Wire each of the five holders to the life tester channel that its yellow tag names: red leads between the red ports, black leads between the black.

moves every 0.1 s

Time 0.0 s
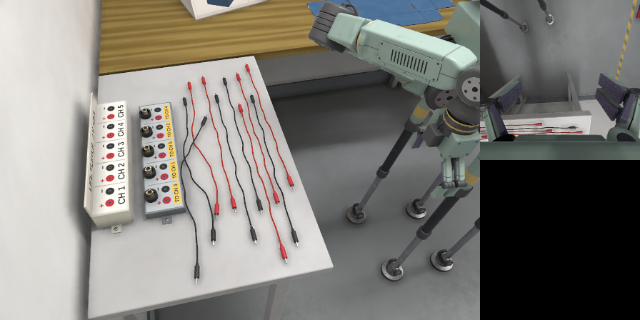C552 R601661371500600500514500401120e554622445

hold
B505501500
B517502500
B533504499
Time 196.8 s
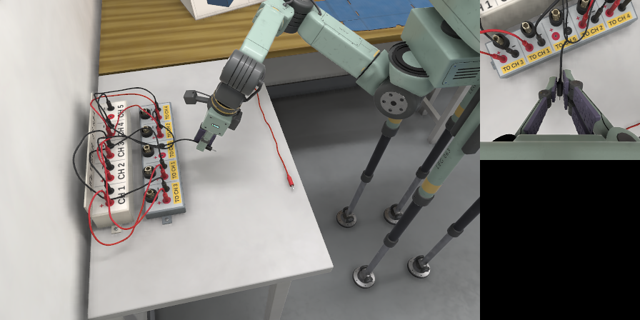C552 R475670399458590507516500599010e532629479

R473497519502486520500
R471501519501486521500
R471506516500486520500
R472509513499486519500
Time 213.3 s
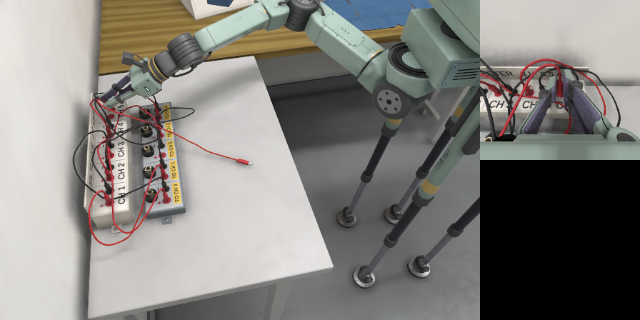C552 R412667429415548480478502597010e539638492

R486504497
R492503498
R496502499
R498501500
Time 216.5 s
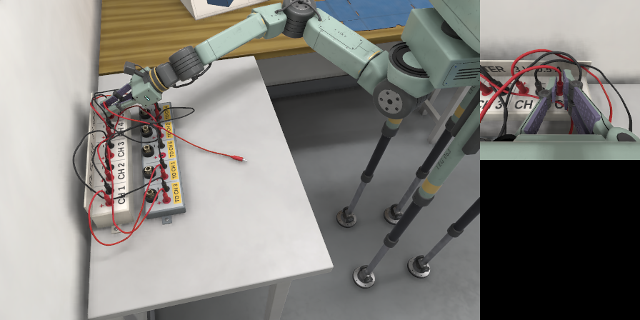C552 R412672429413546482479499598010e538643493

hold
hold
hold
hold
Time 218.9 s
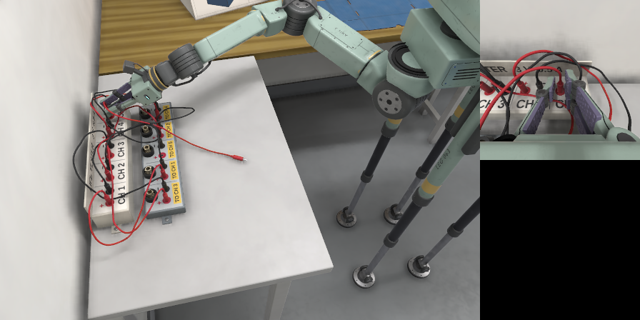C552 R413671429414548482479500598018e539640493

R519479499501503495500
R528473494502505490500e507476497
R536471491502507486500e503478493
R543474486502509482500e498485490
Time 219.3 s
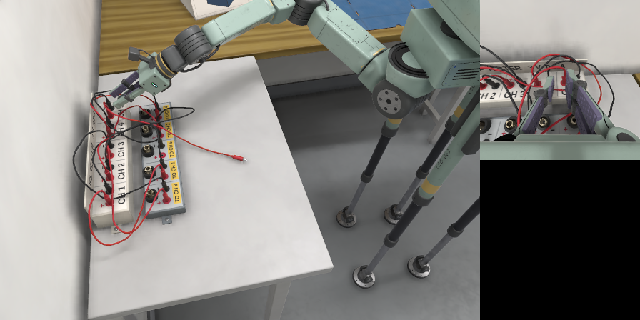C552 R424661427420558488486500599020e542631493

R548478484502510480500e492493487
R551484482502509480500e489498486
R554490481501509480500e489496485
R556496481500510481500e493490486
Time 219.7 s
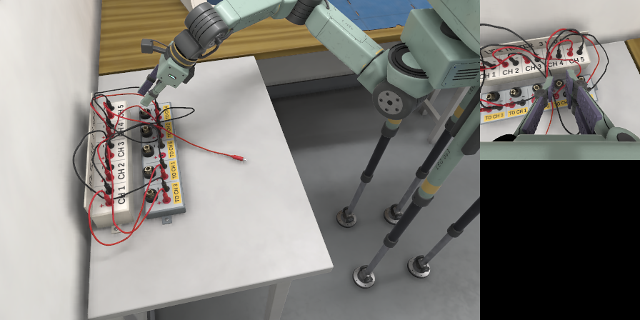C552 R445653420438579499499500600020e539629488

R557501481500510481500
R556507481499509481500
R555512481498509481500
R552519483498509481500
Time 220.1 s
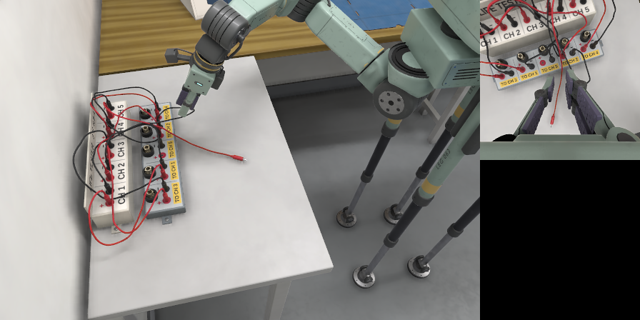C552 R469655412460592505513500599020e538624484

R550527483497509480500
R543535486496509481500
R537540488496509482500e494513501
R530542490496508484500e495514502
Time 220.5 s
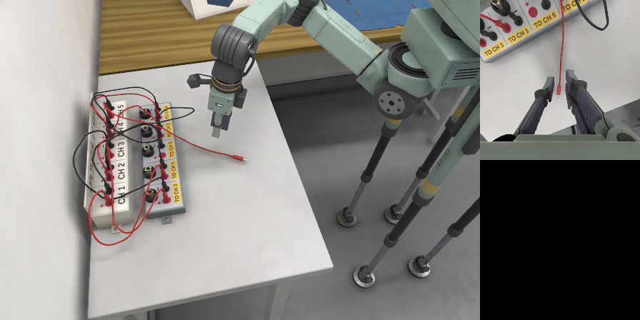C552 R488669406486599504525500597020e536628483

R522540492497506487500
R514530496497504491500
R507519498498502495500
R503509499
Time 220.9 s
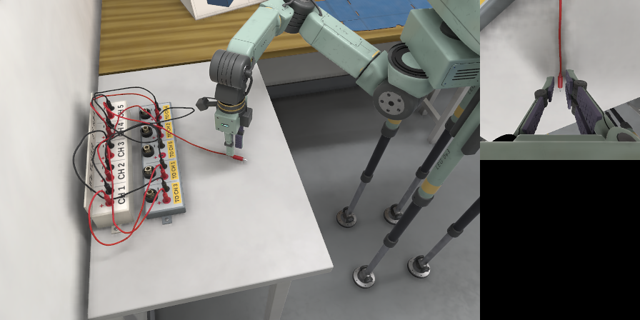C552 R494682404500600501532500595020e534634484

hold
hold
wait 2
R500504501
R501509501499500500500
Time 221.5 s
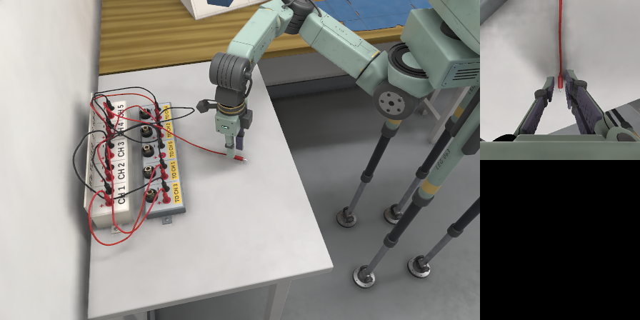C552 R495683404500600500532500595020e534634484

R501514501
R500514500
R500511500
R500507500
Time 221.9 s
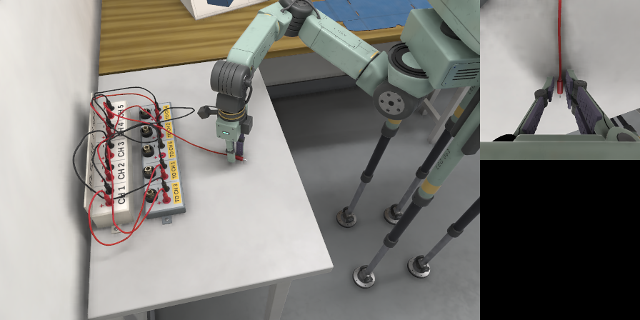C552 R495688404500600500532500595020e534637485

R500504500
hold
R500500500
R500500500500500500489
hold
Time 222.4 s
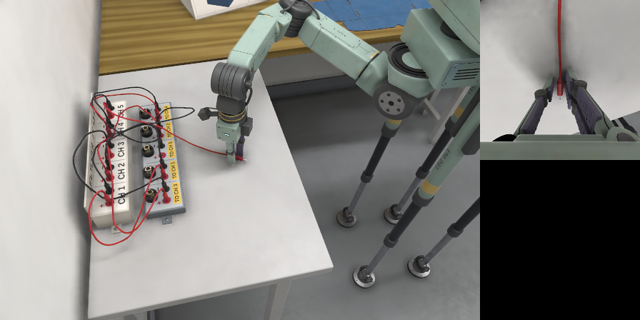C552 R495689404500600500532500595019e534637486

hold
hold
R500500500500500500497
hold
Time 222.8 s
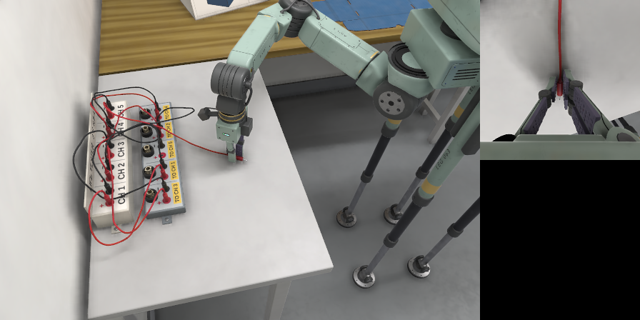C552 R495689404500600500532500595010e534637485

hold
hold
R500497500
R499494500500500501500
R497486500501498504500
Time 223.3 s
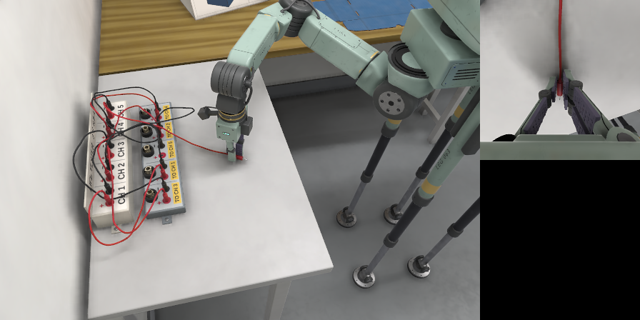C552 R495688404500600500532500595010e534637485

R494479500503496507500
R489471500504493512500
R483468499504491516500
R479471499504490518500
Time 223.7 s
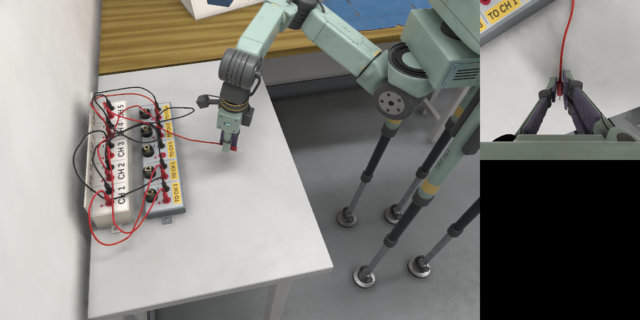C552 R490677404484599503523500597010e536629484

R474475499504489520500
R471483500503489521500e503502506
R469490500502488521500e498518510
R466497499501488522500e499523513
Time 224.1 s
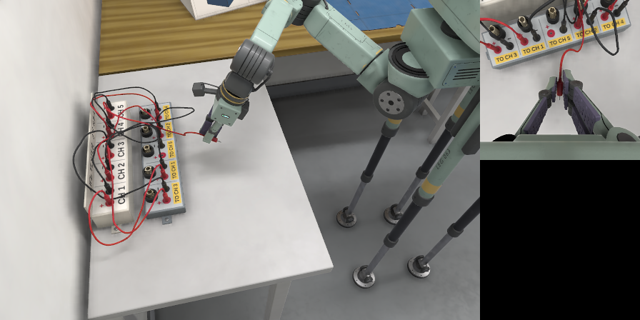C552 R478669404455589503506500600010e537629486

R464501499500488523500
R464506499499488522500
R466509499498488521500
R468511498497490519500
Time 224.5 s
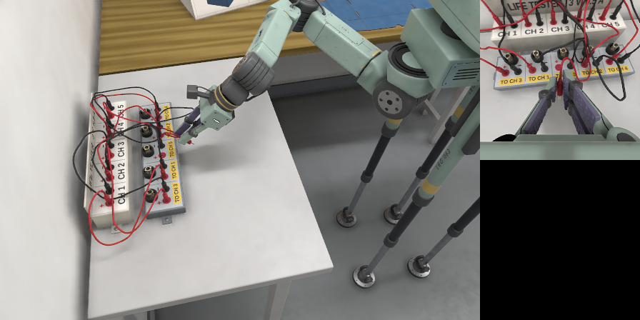C552 R463671403430571492488500599010e539638492

R471511497497491516500
R472510496498494512500
R473508496498496508500
R476505495
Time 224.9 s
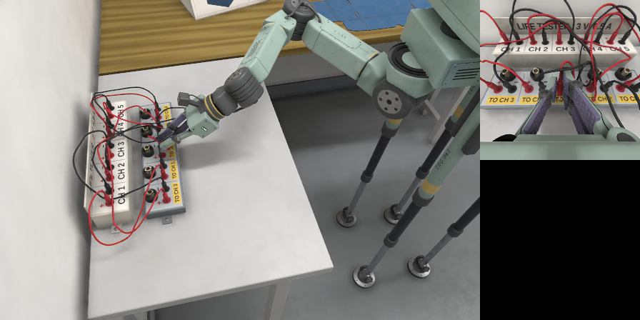C552 R451674402419557483479500598010e538647494

R480504496
R486502497
R492501498
hold
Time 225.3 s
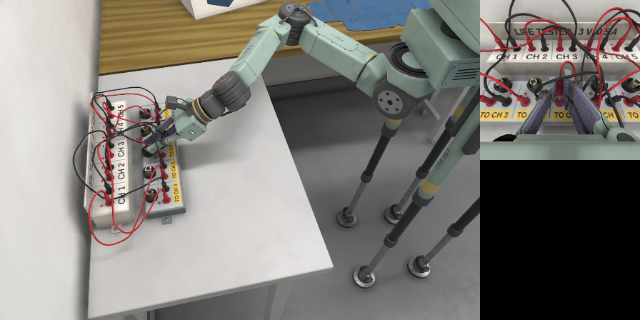C552 R445675400419556482478500598010e535649492

R499500500
hold
hold
R501504501
R502507501
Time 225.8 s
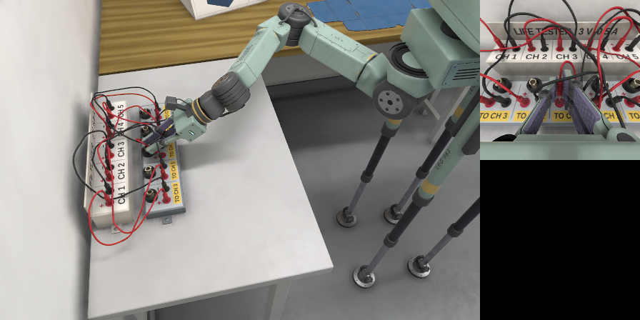C552 R445676400419556482479501598010e535649492

R503508501
R503506501
R502506500
R501503499
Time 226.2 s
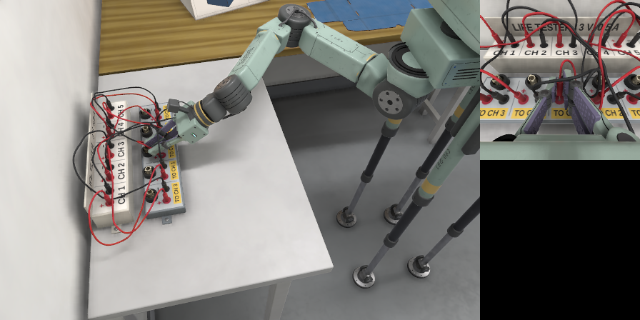C552 R446678401419556482479501598010e536650492

R503503500
R506502500
R508501501
R509500501
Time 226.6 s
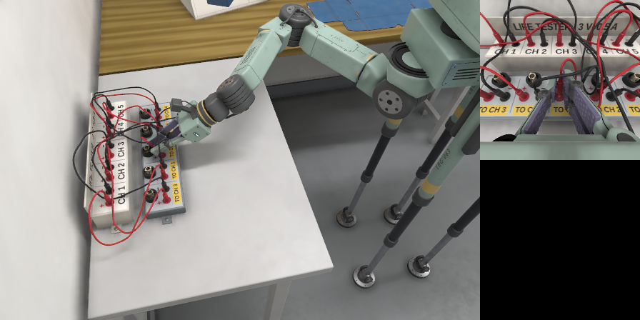C552 R447678401419555482479500598010e536651493

R509500501e504493503
R507500500501500499495e503494503
R504502500e501498501
R501504500
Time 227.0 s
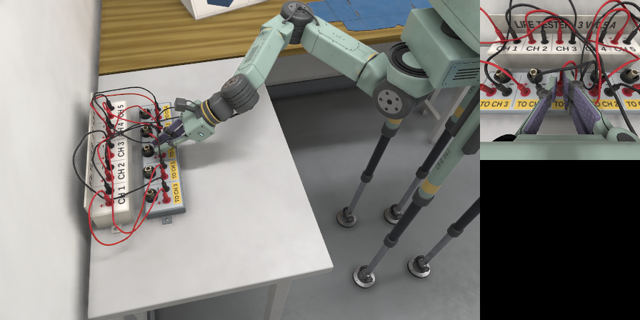C552 R450678401419556483479500598010e537649494

hold
hold
hold
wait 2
R500504500
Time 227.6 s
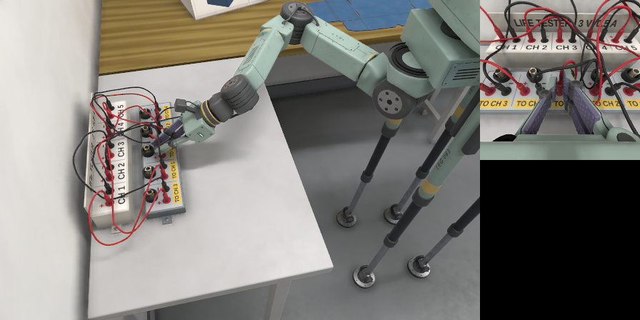C552 R450678401419556482479500598010e537649494

R500508500
R500511500
R500513500
R500510500
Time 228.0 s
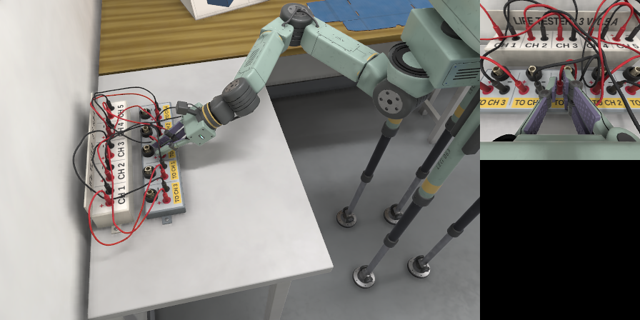C552 R450680401418554482479499598010e537651494

hold
hold
R500505500
R500502500500500498510
R500501500500500498507
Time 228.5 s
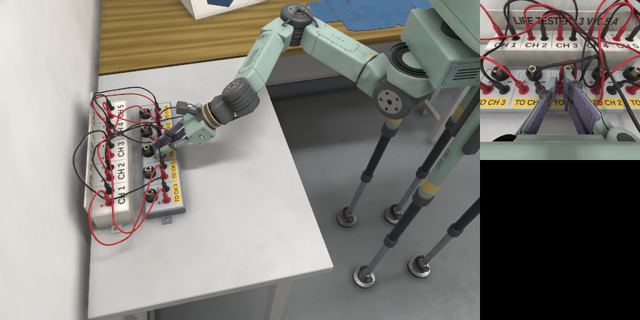C552 R450680401418555482478499598010e537651494

hold
hold
hold
R501497501
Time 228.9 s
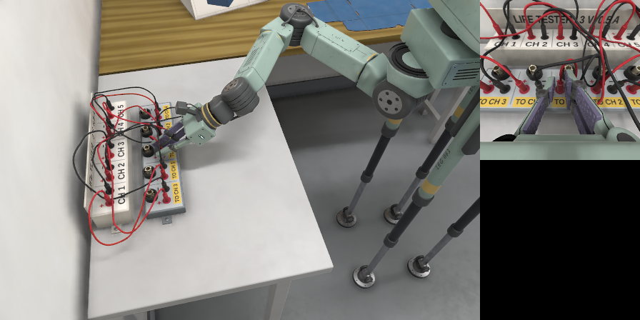C552 R450680401419556482478500598017e537651494

R504494501
R509489502
R515485503500500500503
R521481504
